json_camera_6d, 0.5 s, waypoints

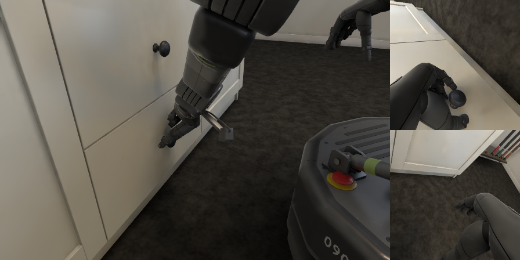R 381 -199 688, 2 87 50, -34 -46 82, 96, tips 15 -12 123, 21 106 124, 4 106 125, -13 107 122, -28 104 102. L -65 27 710, -65 61 46, -42 22 -88, 32, tips 15 -15 124, 15 -79 125, 6 -43 74, -10 -40 66, -21 -39 60. Camera 568, -2 -87 -50
{"right": {"position": [0.381, -0.199, 0.688], "rotation": [-0.941, 0.188, -0.281, -0.337, -0.464, 0.819], "gripper": 0.096, "thumb": [0.015, -0.012, 0.123], "index": [0.021, 0.106, 0.124], "middle": [0.004, 0.106, 0.125], "ring": [-0.013, 0.107, 0.122], "little": [-0.028, 0.104, 0.102]}, "left": {"position": [-0.065, 0.027, 0.710], "rotation": [0.635, 0.765, -0.110, -0.419, 0.221, -0.881], "gripper": 0.032, "thumb": [0.015, -0.015, 0.124], "index": [0.015, -0.079, 0.125], "middle": [0.006, -0.043, 0.074], "ring": [-0.010, -0.040, 0.066], "little": [-0.021, -0.039, 0.060]}}

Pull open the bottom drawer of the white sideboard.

{"right": {"position": [0.380, -0.199, 0.687], "rotation": [-0.941, 0.188, -0.281, -0.337, -0.464, 0.819], "gripper": 0.096, "thumb": [0.015, -0.012, 0.123], "index": [0.021, 0.106, 0.124], "middle": [0.004, 0.106, 0.125], "ring": [-0.013, 0.107, 0.122], "little": [-0.028, 0.104, 0.102]}, "left": {"position": [-0.069, 0.030, 0.713], "rotation": [0.635, 0.764, -0.110, -0.418, 0.221, -0.881], "gripper": 0.023, "thumb": [0.015, -0.021, 0.124], "index": [0.015, -0.074, 0.125], "middle": [0.005, -0.043, 0.075], "ring": [-0.011, -0.040, 0.066], "little": [-0.021, -0.039, 0.060]}}
